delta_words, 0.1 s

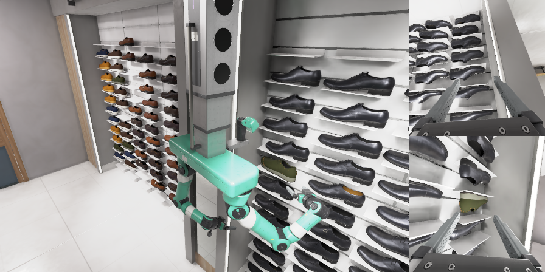R 510 768 1052, -5 21 98, -100 0 -5, 80. L 162 1123 1148, 62 57 54, -65 -1 76, 80. Base. Camera 2041, 0 39 92, 100 0 0

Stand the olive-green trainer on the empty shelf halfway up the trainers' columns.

R near 1 tipaway 0 L right 0 B503500541
